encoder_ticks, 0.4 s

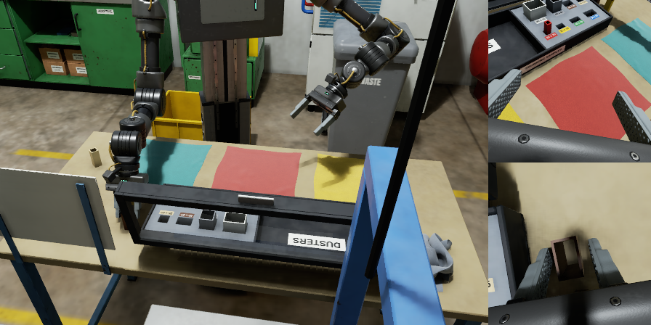R joints 14 6 12 87 -2 -77 7, 575 -401 49, 40 -13 -91, -30 -95 1, 45. L joints 30 53 -43 119 -48 -6 56, 457 167 219, 28 -77 -57, -94 -34 0, 110. Torso joints 937. Base. Camera 1502 -243 884, -79 16 -60, 20 98 0
2208,2116,2188,3036,2023,1168,2127,45,2387,2649,1556,3398,1503,1983,2687,110,937,0,0,2048

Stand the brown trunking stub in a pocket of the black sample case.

2208,2116,2188,3037,2023,1166,2127,37,2387,2649,1556,3397,1503,1983,2687,110,937,0,0,2048
